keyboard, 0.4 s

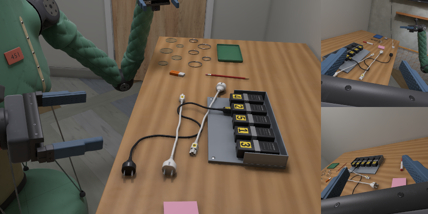R -121 299 461, 91 10 40, 38 17 -91, 110. L 5 297 1210, 24 7 -97, -97 4 -24, 110. Camera 576, 1 51 86, 100 -1 0

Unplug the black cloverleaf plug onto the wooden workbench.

R> d47 f1 w44 i2 q4 j3
